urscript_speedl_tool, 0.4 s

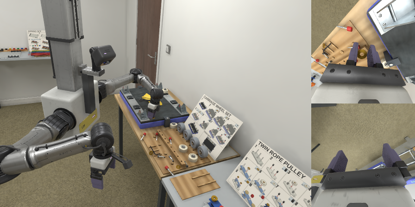R -148 616 590, 0 100 0, -23 0 -97, 94. L 23 800 1341, -16 98 -9, 42 15 89, 27. Base. Camera 932, 3 46 89, 100 -7 0

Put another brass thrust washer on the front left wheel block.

speedl(in_tool([0.000, 0.000, 0.000, 0.00, 0.00, 0.00]), a=5) # right
rq_move(0) # right
speedl(in_tool([0.202, 0.178, -0.069, 0.44, -0.11, -0.98]), a=5) # left
rq_move(255) # left
set_base([0.000, 0.000, 0.000])
